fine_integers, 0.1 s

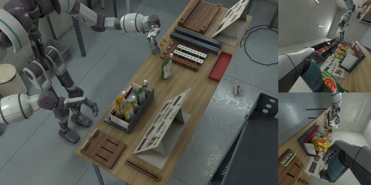R 577 -265 195, 84 -14 -52, 17 98 1, 34, tips 21 31 153, 30 85 154, 5 85 154. L 639 398 157, 63 -53 -57, -3 72 -70, 119, tips 22 13 151, 29 -125 155, 6 -130 154. Base. Camera 1216 -812 1499, -30 51 -81, 87 50 -1
57733,-26535,19536,1890,21154,-941,3426,2141,3070,15277,3011,8548,15447,530,8524,15403,63903,39838,15701,-3677,23127,-9281,11900,2173,1346,15141,2934,-12481,15503,564,-13043,15415,0,0,0

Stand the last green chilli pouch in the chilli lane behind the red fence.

57728,-26534,19599,1887,21146,-935,3432,2140,3013,15281,3007,8468,15456,532,8451,15399,64431,39623,15637,-2409,23407,-7561,11900,2164,1346,15139,3034,-13028,15275,566,-13015,15427,-10,9,0
